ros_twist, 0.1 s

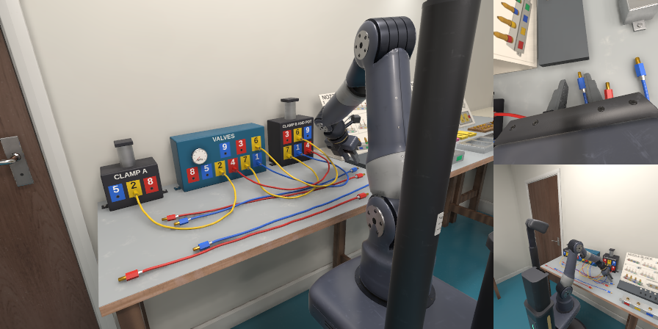R 442 -274 51, 9 -63 -77, -99 -14 -1, 32. Base. Camera -254 509 398, 85 -42 -33, -47 -88 -7

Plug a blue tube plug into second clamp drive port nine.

twist: {linear: {x: -0.020, y: -0.002, z: -0.054}, angular: {x: 0.00, y: 0.00, z: 0.00}}
gripper: {position: 0.032}
cmd_vel: {linear: {x: 0.000, y: 0.000}, angular: {z: 0.00}}
